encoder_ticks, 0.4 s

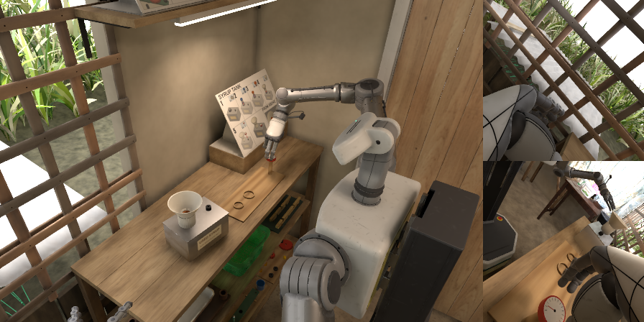R joints 86 86 -90 95 143 -70 -94, 567 -398 924, 13 6 -99, -26 97 3, 60, tips 12 13 134, 25 89 136, 7 89 135, -11 43 71. L joints -25 43 43 135 72 -49 83, 447 516 987, 66 -72 -21, -70 -70 16, 104, tips 9 10 133, 25 -112 135, 7 -113 135, -11 -113 131. Torso joints 623. Base. Camera -96 691 1728, 51 -66 -56, -79 -61 1
3026,3026,1027,3127,3680,1256,974,60,12,13,134,25,89,136,7,89,135,-11,43,71,1758,2539,2533,3584,2870,1488,2994,104,9,10,133,25,-112,135,7,-113,135,-11,-113,131,623,0,0,2048

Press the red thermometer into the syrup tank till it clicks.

3000,3013,1028,3122,3673,1274,957,45,13,21,134,25,80,136,7,81,135,-11,43,71,1758,2539,2533,3583,2870,1488,2994,104,9,10,133,25,-112,135,7,-113,135,-11,-113,131,623,0,0,2048
